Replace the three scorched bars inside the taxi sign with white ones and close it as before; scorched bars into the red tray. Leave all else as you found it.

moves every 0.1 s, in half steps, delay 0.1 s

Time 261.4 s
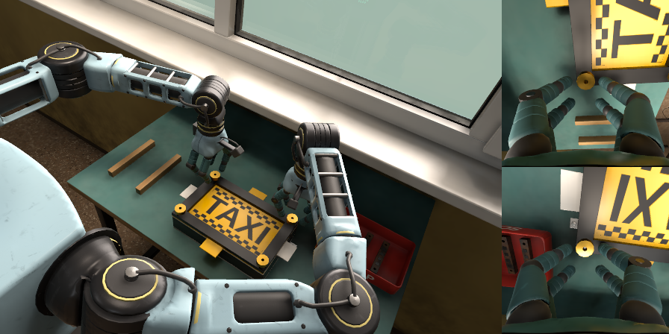C546 R541662374500600500405500532035t518474631i519526631m481524631r481476630e539618298 L490662402500600500449500414036t518526631i519474631m481476631r481524631e414605413

R475498495500354500500 L497500477498354499500
R476500489500354500500 L501500478500356500500
R478500485500356500500 L506500478500356500500
R483500481500356500500 L511498481500356500500
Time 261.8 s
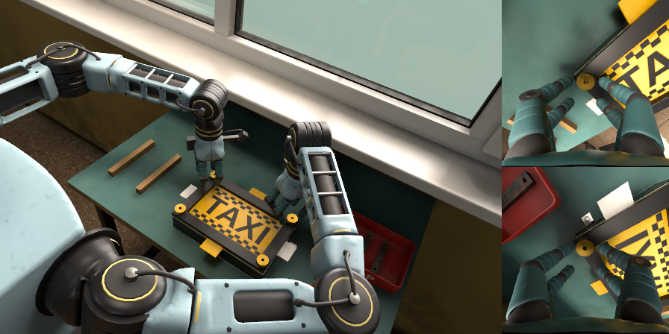C546 R537662373500600500416500446035t518474631i519526631m481525631r481475631e540617297 L489662398500600500534500406036t518526631i519474631m481475631r481525631e414605413

R487498479500356500500 L516498484500354500500
R492498477500354500500 L518498489500354500500
R497498477500354500500 L518498492500354500500
R504498477500354500500 L519498499501356498500
